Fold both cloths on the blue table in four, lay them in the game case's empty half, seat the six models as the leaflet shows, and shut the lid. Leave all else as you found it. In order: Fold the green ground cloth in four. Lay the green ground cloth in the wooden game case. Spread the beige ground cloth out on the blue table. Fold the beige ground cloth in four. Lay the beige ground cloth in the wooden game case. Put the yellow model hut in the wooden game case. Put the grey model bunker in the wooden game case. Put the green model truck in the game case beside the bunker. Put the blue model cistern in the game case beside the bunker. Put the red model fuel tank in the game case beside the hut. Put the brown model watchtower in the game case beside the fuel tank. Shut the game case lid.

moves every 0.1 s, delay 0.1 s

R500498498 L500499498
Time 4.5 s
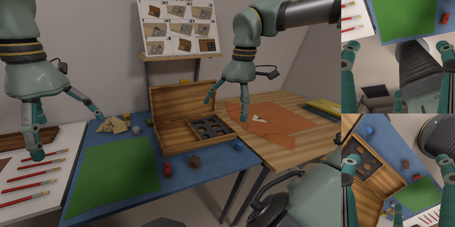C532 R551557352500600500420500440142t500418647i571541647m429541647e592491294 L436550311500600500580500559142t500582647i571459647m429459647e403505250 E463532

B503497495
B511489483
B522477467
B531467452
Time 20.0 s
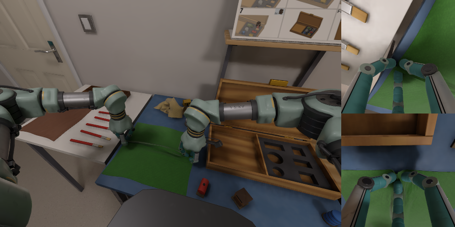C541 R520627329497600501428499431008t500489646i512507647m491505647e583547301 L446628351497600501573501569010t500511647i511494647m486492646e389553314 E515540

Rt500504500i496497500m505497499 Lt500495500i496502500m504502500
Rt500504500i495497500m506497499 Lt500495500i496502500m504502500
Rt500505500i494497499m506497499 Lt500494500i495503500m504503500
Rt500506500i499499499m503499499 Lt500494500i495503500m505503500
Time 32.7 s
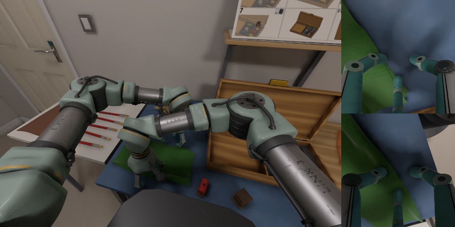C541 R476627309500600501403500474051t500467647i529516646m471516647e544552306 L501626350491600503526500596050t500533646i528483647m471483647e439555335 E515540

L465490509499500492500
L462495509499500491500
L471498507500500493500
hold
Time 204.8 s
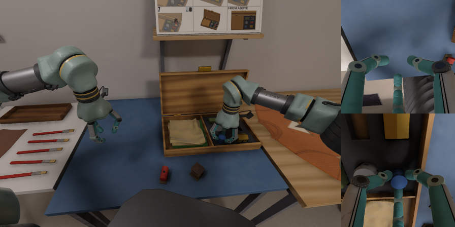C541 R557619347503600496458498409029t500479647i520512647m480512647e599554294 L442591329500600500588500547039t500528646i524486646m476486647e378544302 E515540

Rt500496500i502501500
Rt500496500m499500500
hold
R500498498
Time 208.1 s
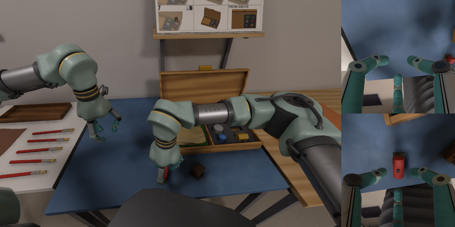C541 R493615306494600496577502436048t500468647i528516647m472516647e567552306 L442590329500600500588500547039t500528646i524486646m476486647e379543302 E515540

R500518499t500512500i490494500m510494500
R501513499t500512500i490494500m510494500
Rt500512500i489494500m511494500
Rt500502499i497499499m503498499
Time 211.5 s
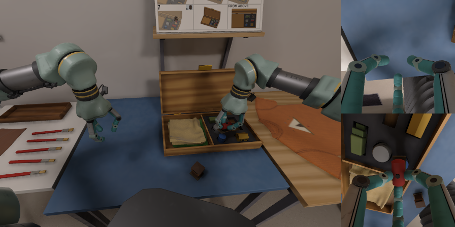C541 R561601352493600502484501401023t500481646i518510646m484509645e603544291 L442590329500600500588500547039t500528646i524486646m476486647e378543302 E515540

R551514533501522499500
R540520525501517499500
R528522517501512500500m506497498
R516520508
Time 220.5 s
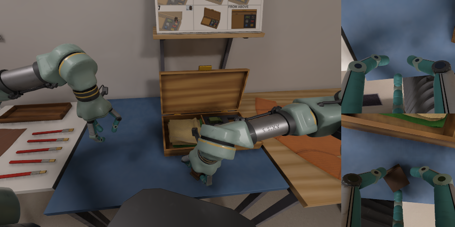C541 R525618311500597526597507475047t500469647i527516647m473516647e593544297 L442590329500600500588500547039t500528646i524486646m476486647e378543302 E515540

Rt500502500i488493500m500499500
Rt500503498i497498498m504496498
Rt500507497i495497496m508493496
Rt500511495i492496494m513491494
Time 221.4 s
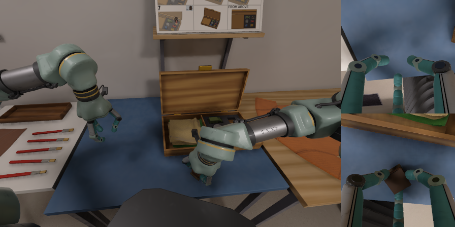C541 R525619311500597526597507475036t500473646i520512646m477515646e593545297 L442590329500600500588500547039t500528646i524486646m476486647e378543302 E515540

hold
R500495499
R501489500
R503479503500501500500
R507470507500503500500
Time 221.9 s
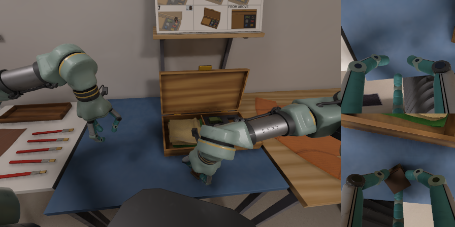C541 R525617311500597525596506475036t500473646i520512645m476515647e593543297 L442590329500600500588500547039t500528646i524486646m476486647e378543302 E515540

R514462516501506500500
R521460524500509500500t500508497i495498498m508491496
R530464535500512500500t500509497i494497498m509490496
R536472542500514500500i493496498m510489495
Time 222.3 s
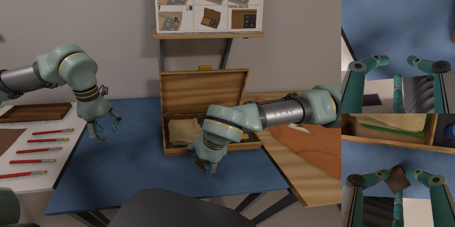C541 R530607316502597526595506468036t500473646i520512645m476515647e596537294 L442590329500600500588500547039t500528646i524486646m476486647e378543302 E515540

R542482549500515500500t500509497i494496498m511489495
R545490552501515500500
R547495554501515500500m511490495
R547497555501516500500
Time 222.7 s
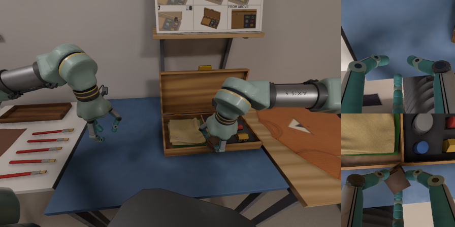C541 R543601332506597525588506453035t500473646i519512645m476514647e602534290 L442590329500600500588500547039t500528646i524486646m476486647e378543302 E515540

R548498555501516500500
R548499555501516500500
R548499556501515500500
R547499556501515499500
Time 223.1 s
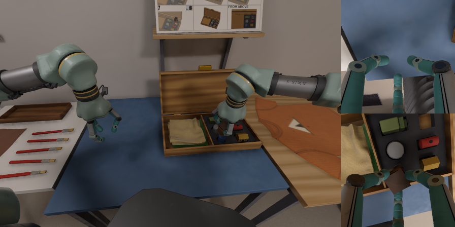C541 R558601350510597523579507439035t500473646i519512645m476514647e604535289 L442590329500600500588500547039t500528646i524486646m476486647e378543302 E515540

R547499555501515499500
R547500554501515499500
R544504550501514500500i496497498m511489495
R539509544501513500500
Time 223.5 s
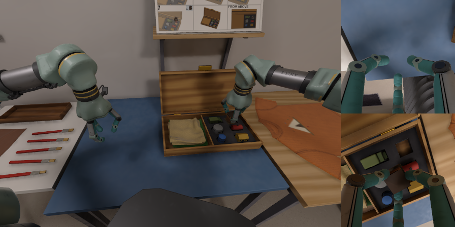C541 R572601368514597521568506426035t500473646i519512645m476514647e599537292 L442590329500600500588500547039t500528646i524486646m476486647e378543302 E515540

R530514533501510500500
R520517522501507500500
R511516512
R505513505
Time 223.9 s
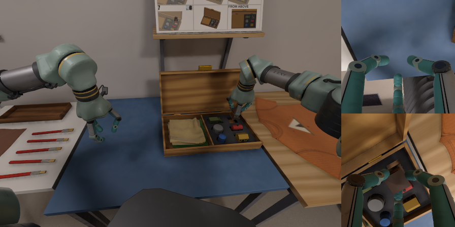C541 R582607379516597520559507419035t500473646i519512645m476514647e590544298 L442590329500600500588500547039t500528646i524486646m476486647e378543301 E515540

hold
R501503499
Ri497497499
hold
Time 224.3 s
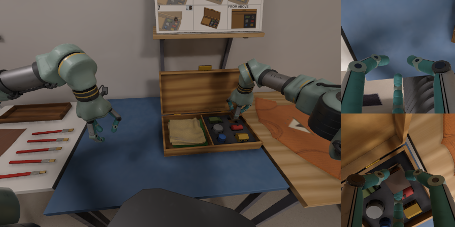C541 R582609380516597520559507419035t500473646i519512645m476514647e589546299 L442590329500600500588500547039t500528646i524486646m476486647e378543302 E515540

Rt499508498i499498500m509490496
Rt500507498i500499500m507492496
Rm508492496
R501499498499500500500m508491496
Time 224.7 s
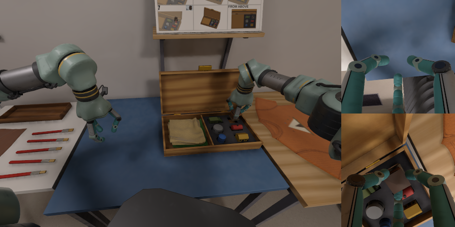C541 R582609380516597520559507419036t500473647i520512646m476514647e589546299 L442590329500600500588500547039t500528646i524486646m476486647e378543302 E515540

R501499498499501501500t500508497
R501500499498501502500
R500502499497500504500
R500504499497500504500i498499499m509490495
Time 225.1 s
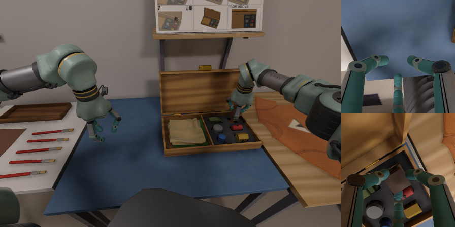C541 R583609380515597519558506419036t500473646i521512646m476514646e588546299 L442590329500600500588500547039t500528646i524486646m476486647e378543302 E515540

R501507499497500503500
R501510498498500502500t500508497i497498499
R501513498m509490496
R500513498
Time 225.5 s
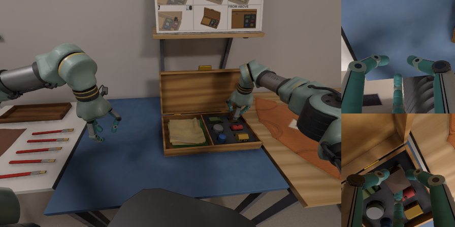C541 R583612380512598515558506419036t500473646i520512646m476514646e585549301 L442590329500600500588500547039t500528646i524486646m476486647e378543302 E515540

R501511498t500506498i498499499m507492497
R501510498t500502499i500500499m502497499
R502509498t500499500i501501500m499500500
Rt500498500i503502501m498501500
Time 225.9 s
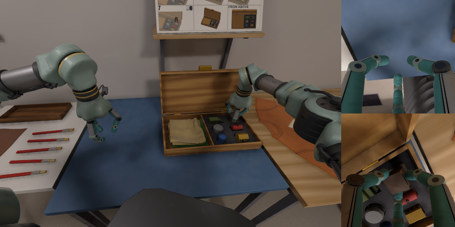C541 R582615380512598515558506419036t500472646i520511645m476515646e585551301 L442590329500600500588500547039t500528646i524486646m476486647e378543302 E515540

Rt500497500i504503501m497502500
Rt500496500i505503501m497502500
Rt500497500i504502500
Ri505503500
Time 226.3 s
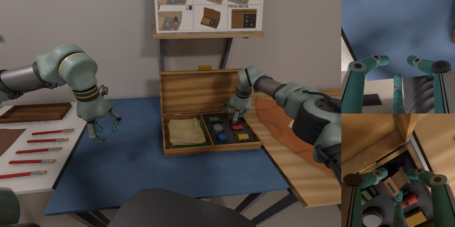C541 R583617380512598515558506419045t500469646i524514646m473516647e585552301 L442590329500600500588500547039t500528646i524486646m476486647e378543302 E515540

hold
hold
hold
R500499497
hold
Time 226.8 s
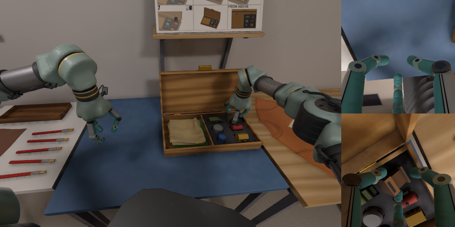C541 R583617380512598515558506419049t500468646i528516646m472517647e585552301 L442590329500600500588500547039t500528646i524486646m476486647e378543302 E515540

Rt500499500
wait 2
R500498497500500498500t500498500i502501500m498500500
R499497497501500496500
R498497497502500492500
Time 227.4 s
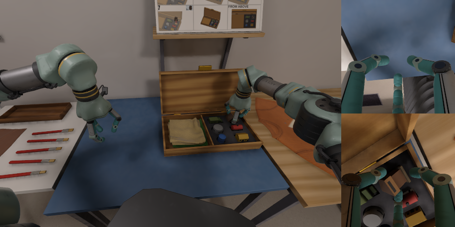C541 R582617380513598515558505419051t500466646i529517646m471517647e585551301 L442590329500600500588500547039t500528646i524486646m476486647e378543302 E515540

R497496497503499489500
R496496497503499485500
R495496497503499483500
R494496497504499481500
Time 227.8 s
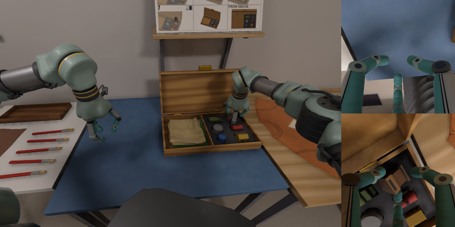C541 R582616380523596517559501419054t500465646i530517646m470517647e585550301 L442590329500600500588500547039t500528646i524486646m476486647e378543302 E515540

R494497497504498480500
R493498497504498480500
R494499498504499480500
R494499498504499481500
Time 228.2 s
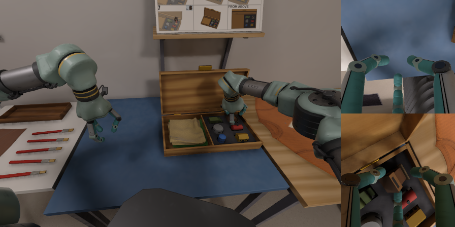C541 R581615380542588522559491420054t500465646i530517646m470517647e581547302 L442590329500600500588500547039t500528646i524486646m476486647e378543302 E515540

R495500498503499483500
R496500497502499487500
R497500497502499491500m500501500
Rm499501500
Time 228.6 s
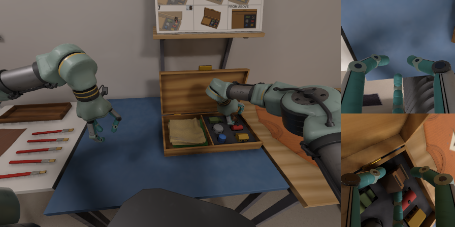C541 R579615379559577525558482420053t500465646i530517646m471517646e574547304 L442590329500600500588500547039t500528646i524486646m476486647e378543302 E515540

R500500498501500497500
hold
Rm497502500
Rm496502501
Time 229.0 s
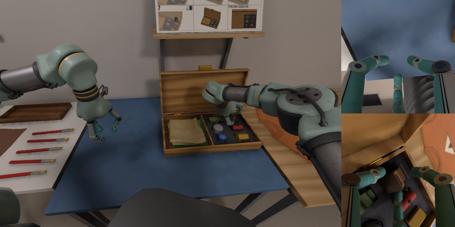C541 R579615379561575526557481420052t500465646i530517646m472517646e573547304 L442590329500600500588500547039t500528646i524486646m476486647e378543302 E515540

R501499498
hold
Rm496502501
Rt500504500i497498500m502499500
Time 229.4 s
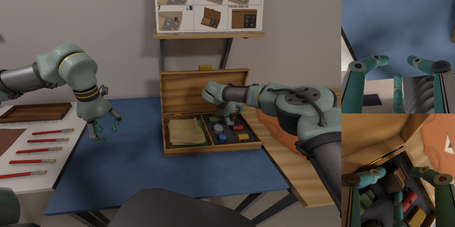C541 R579615379561575526557481420053t500465646i530517646m471517647e573547304 L442590329500600500588500547039t500528646i524486646m476486647e378543302 E515540

Ri496498500m504498500
Rt500504500
Rt500505500i496498500m504498500
Ri496498500m504497500
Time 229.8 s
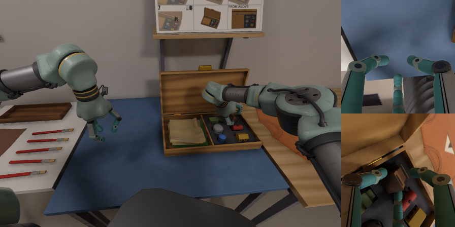C541 R579616379561575526557481420046t500469646i527516646m473515647e573547304 L442590329500600500588500547039t500528646i524486646m476486647e378543302 E515540

Rt500499500i496498500m500499500
Rt500499500i496498500
Rt500499500i496498501
Ri496498501
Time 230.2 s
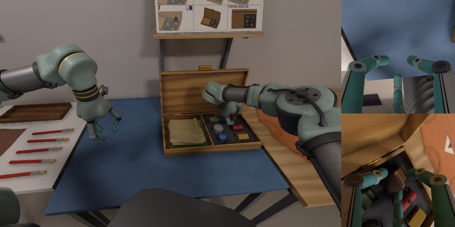C541 R579615379561574526557481420042t500469647i523513646m474515647e573547304 L442590329500600500588500547039t500528646i524486646m476486647e378543302 E515540

Ri496497500
Ri495497500
Ri495497500
Ri495497500
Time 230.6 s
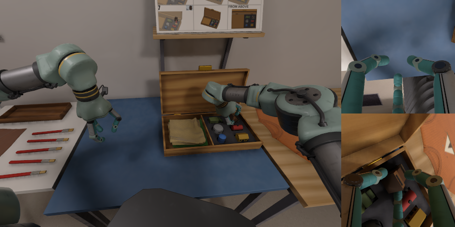C541 R579615379561574526557481420039t500469647i518511647m474515647e573547304 L442590329500600500588500547039t500528646i524486646m476486647e378543302 E515540

Ri495497500
Ri495497500
Ri495497500
Rt500504498i496498497m505497498
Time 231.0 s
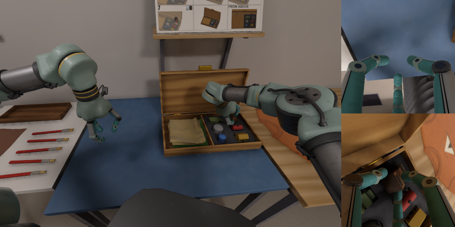C541 R579615379561574526557481420035t500469647i513507647m474515647e573547304 L442590329500600500588500547039t500528646i524486646m476486647e378543302 E515540

Rt500508498i493496495m510495497
Rt500507498m509495497
Ri495497497
hold
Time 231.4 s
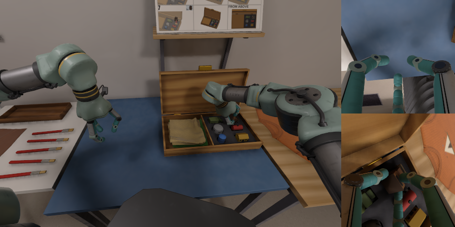C541 R579615379561574526557481420029t500471646i509506645m476514646e573547304 L442590329500600500588500547039t500528646i524486646m476486647e378543302 E515540

Rm508494497
Rt500506498
hold
Ri495497497
Ri494497497m509494496
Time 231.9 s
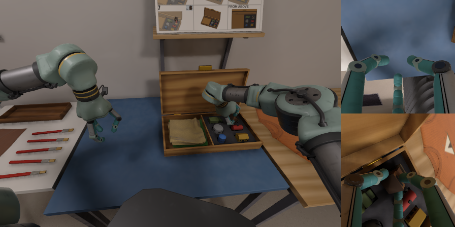C541 R579615379561575526557481420029t500472646i509505645m476514646e573547304 L442590329500600500588500547039t500528646i524486646m476486647e378543302 E515540

R501496498
R501493498500500501500t500506498m509493496
R501488499500500503500
R501484499499500505500t500507498
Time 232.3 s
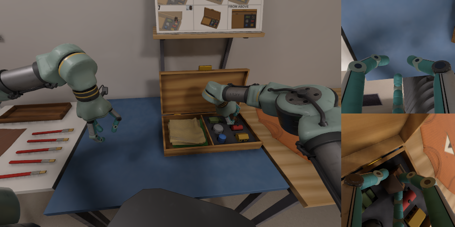C541 R579615379561575526557481420029t500472646i509505645m476514646e573546304 L442590329500600500588500547039t500528646i524486646m476486647e378543302 E515540

R503481499499500510500
R504481499498501514500i493498497m510493496
R506484499498501518500
R506488499497501520500t500507498i493497496m510492496
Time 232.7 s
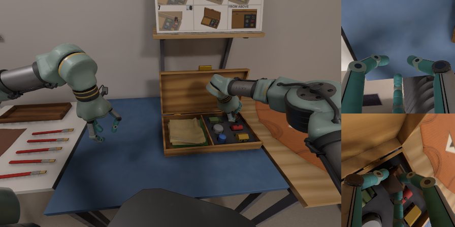C541 R579610379553581524558486420028t500472646i509505645m476514646e578543302 L442590329500600500588500547039t500528646i524486646m476486647e378543302 E515540

R507492500497501522500
R507494500497501522500
R507497499497501523500
R508498499497501523500
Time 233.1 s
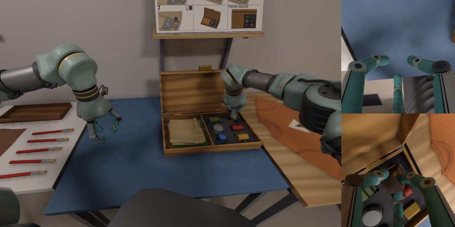C541 R580608380535591521560496420028t500472646i509505645m476514646e583543301 L442590329500600500588500547039t500528646i524486646m476486647e378543302 E515540

R508500499497501523500
R508500499498501522500i494498497
R507501499498501521500
R507502499498501519500
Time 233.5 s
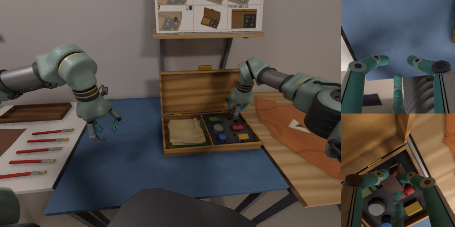C541 R582608380512598518558508419028t500472646i509505645m476514646e587546300 L442590329500600500588500547039t500528646i524486646m476486647e378543302 E515540

R506502499498501515500
R504501498499500511500
hold
R501499497500500503500m511492495
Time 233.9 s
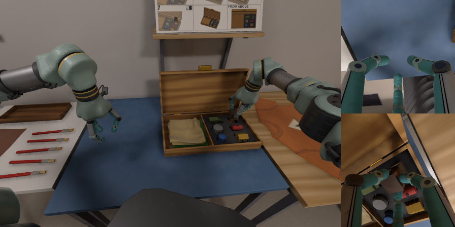C541 R583609380494599515555516418028t500472646i509505645m476514646e587549300 L442590329500600500588500547039t500528646i524486646m476486647e378543301 E515540

hold
hold
hold
hold
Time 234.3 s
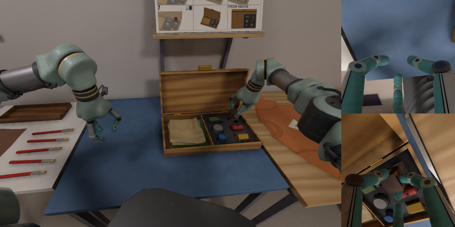C541 R583609380492598515555517418028t500472646i509505645m476514646e587550300 L442590329500600500588500547039t500528646i524486646m476486647e378543301 E515540

hold
R501500497
R501502496499500500500
R500503496
R500503496
R500502496
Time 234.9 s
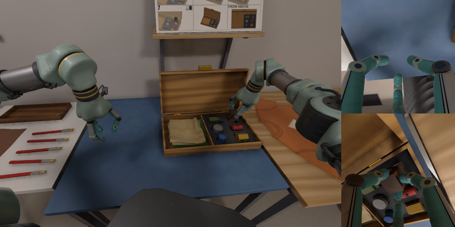C541 R583610380492599514555517418028t500472646i509505645m476514646e586550301 L442590329500600500588500547039t500528646i524486646m476486647e378543301 E515540

R500502496
R500502496
R500504497500500501500
R501505497
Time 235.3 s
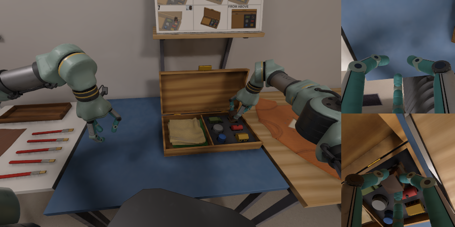C541 R583611380492599514555516418028t500472646i509505645m476514646e586551300 L442590329500600500588500547039t500528646i524486646m476486647e378543302 E515540

R501507497500500502500
R501508497
R501509497500500502500
R501509497500500503500
